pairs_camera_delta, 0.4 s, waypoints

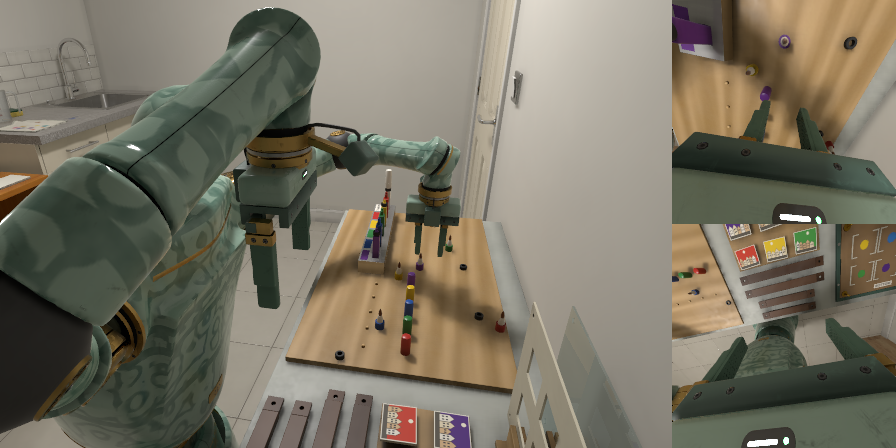R -54 45 482, 0 90 43, -19 43 -88, 110. L 208 57 979, 1 90 43, 97 9 -20, 38. Base. Camera 590, -1 -90 -43

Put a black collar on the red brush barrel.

R: position x=+0 y=+0 z=+1 rotation rx=-0.1 ry=+0.0 rz=+0.0 | L: position x=+111 y=+9 z=+92 rotation rx=-0.1 ry=-15.3 rz=-7.5 grip=+1 | base forward=+0 left=+0 turn_left=+0.0
